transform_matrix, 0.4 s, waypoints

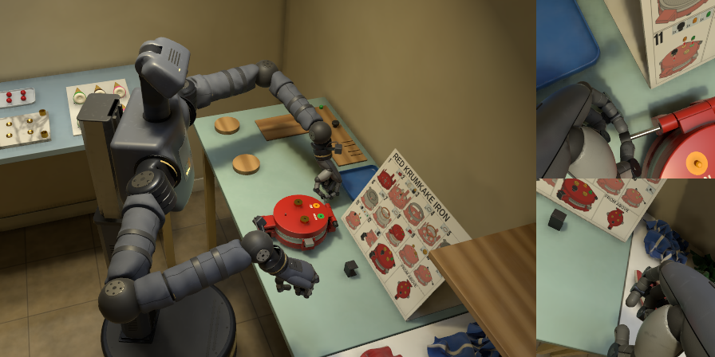R 451 -397 182, 0 1 -100, 98 18 0, 12, tips 18 28 107, 17 66 108, 7 43 74, -10 40 66, -21 39 59. L 547 88 50, -36 -55 -75, -81 -21 54, 4, tips 18 -33 106, 18 -59 108, 6 -45 62, -10 -43 56, -22 -42 51. Base. Camera 373 -1249 1295, 0 75 -66, 100 4 4
right matrix: -0.177 0.984 -0.001 0.451 0.984 0.177 0.007 -0.397 0.007 0.000 -1.000 0.182; gripper: 0.012; thumb: 0.018 0.028 0.107; index: 0.017 0.066 0.108; middle: 0.007 0.043 0.074; ring: -0.010 0.040 0.066; little: -0.021 0.039 0.059
left matrix: 0.462 -0.813 -0.355 0.547 -0.804 -0.215 -0.555 0.088 0.375 0.542 -0.752 0.050; gripper: 0.004; thumb: 0.018 -0.033 0.106; index: 0.018 -0.059 0.108; middle: 0.006 -0.045 0.062; ring: -0.010 -0.043 0.056; little: -0.022 -0.042 0.051
base: 0.000 0.000 0.000

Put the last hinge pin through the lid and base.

right gripper: 0.013; thumb: 0.018 0.027 0.107; index: 0.018 0.067 0.108; middle: 0.007 0.043 0.073; little: -0.021 0.038 0.059
left matrix: 0.462 -0.813 -0.355 0.547 -0.804 -0.215 -0.555 0.084 0.375 0.541 -0.753 0.050; gripper: 0.000; thumb: 0.017 -0.039 0.103; index: 0.020 -0.051 0.104; middle: 0.006 -0.044 0.063; little: -0.021 -0.041 0.051
base: 0.000 0.000 -0.001
